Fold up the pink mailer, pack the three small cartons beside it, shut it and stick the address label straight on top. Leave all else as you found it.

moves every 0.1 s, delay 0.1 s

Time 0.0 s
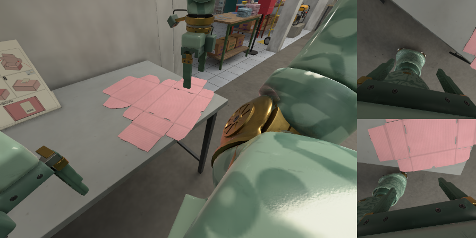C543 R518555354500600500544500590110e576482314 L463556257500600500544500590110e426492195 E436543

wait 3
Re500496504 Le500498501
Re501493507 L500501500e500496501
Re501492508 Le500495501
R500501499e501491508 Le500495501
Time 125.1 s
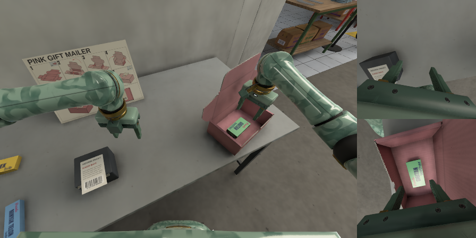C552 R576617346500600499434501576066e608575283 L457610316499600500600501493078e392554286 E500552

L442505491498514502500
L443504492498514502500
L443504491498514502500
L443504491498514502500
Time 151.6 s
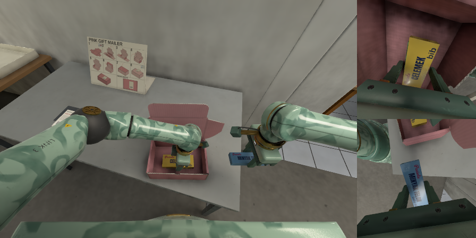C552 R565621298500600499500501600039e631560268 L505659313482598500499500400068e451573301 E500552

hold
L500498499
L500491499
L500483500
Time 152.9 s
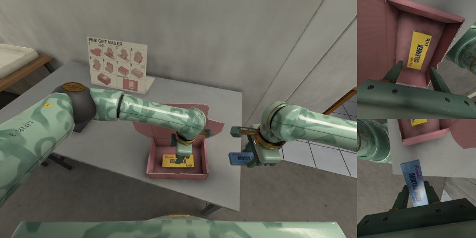C552 R565621298500600499500501600039e631560268 L505637313482598501499500400068e447559307 E500552

hold
hold
L499500499
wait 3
R477507505 L479496497501488499500
R453515510 L459492495503475497500
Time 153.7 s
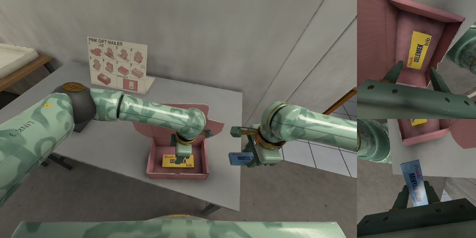C552 R564621298500600499500501600039e630560268 L503637313482598500501501400068e446559307 E500552

R444517512 L450491496503471497500
R444517511500501500500 L450491496502470497500
R447517510 L453491494502470497500
R447516510 L453491494502471498500
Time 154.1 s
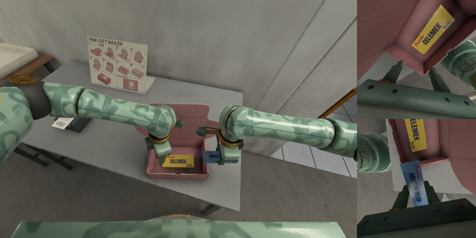C552 R540630303501600498501502600039e613570284 L483633310488599498544504410068e425554305 E500552

R446516511 L452492495502471498500
R445517511e448518513 L451492497502470498500
R445517510501501501500e446518509 L451492498502470498500
R450516509e450513506 L453493500502471498500
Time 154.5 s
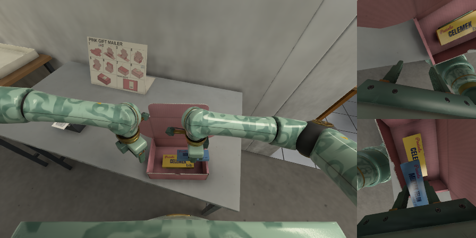C552 R516638308501600498501502600039e590578294 L461630309493600497579504439068e403549296 E500552

R470510506e470507502 L454494502502471498500
R491502502 L453494504502471498500
L454494505502471498500
R501500499 L458494505502474498500
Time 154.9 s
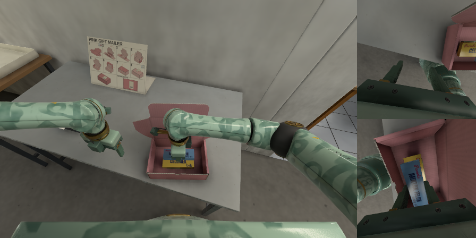C552 R505641311500600499501501600039e576581295 L440627310498600499598502481068e384545281 E500552

L473497503502484499500
hold
hold
hold
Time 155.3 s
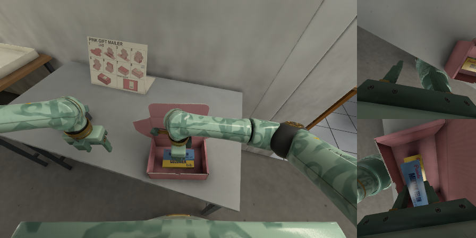C552 R505641310500600499501501600039e576581295 L431626312500600501600500501068e377544271 E500552

L500499499
hold
R500506500
R500519500
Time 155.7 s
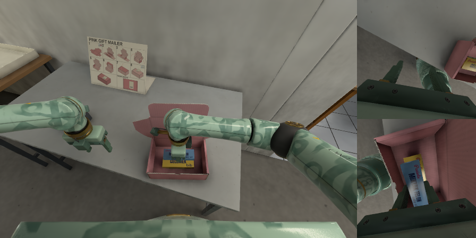C552 R505641311500600499501501600039e576581295 L431626311500600501600500500068e377544271 E500552

R500528499
R500528499500500500500
R500523500
R501517500
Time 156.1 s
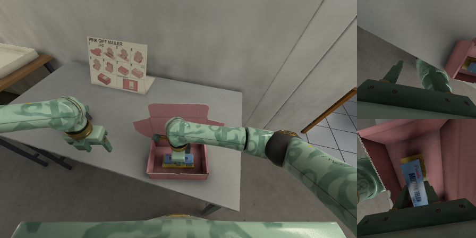C552 R505652310500600499501501600039e574586292 L431626311499600501600501500068e377544271 E500552

R501510499500500500511
hold
R500502500
L500500500
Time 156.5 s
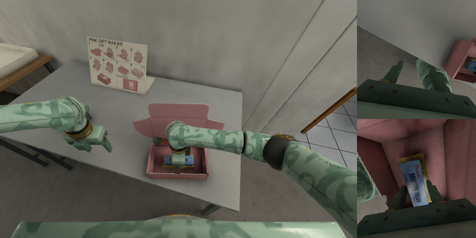C552 R505657310500600499501501600050e573588290 L431626311499600501600501500068e377544271 E500552

R500494500
R500483499
R500470500
R500458500
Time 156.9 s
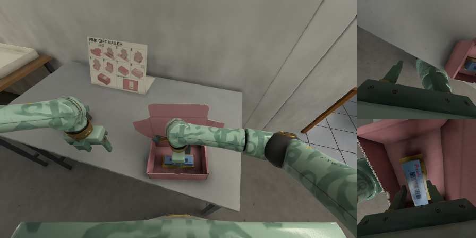C552 R505652310500600499501501600050e574587291 L431626311499600501600501500068e377544271 E500552

R501463500
R500482500
R500495500
hold
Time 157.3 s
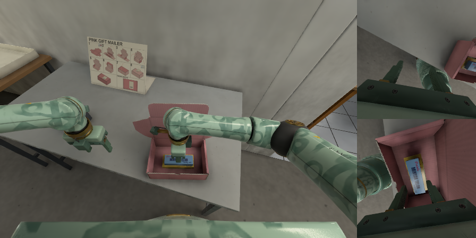C552 R505640311500600499501501600050e576580296 L431626311499600501600501500068e377544271 E500552

hold
R500500499
hold
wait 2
R491475501501500500495 L507495506502511497472
